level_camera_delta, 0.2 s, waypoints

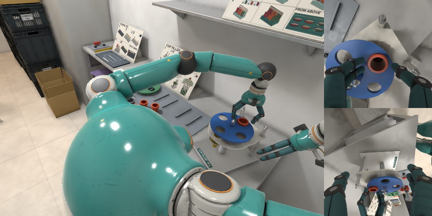R 438 498 414, -16 90 40, -93 -1 -37, 126, tips 0 -75 145, 12 74 147, -12 74 147. L 396 528 612, -1 100 0, 95 1 -32, 60, tips 0 39 145, 12 -38 146, -12 -38 147. Base. Camera 748, 3 62 79, 100 -4 0

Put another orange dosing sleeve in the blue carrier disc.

R500500500500500500500t500500500i500499500m500500500 L486470510500496500507t500503500i500496500m500497500 B500500500
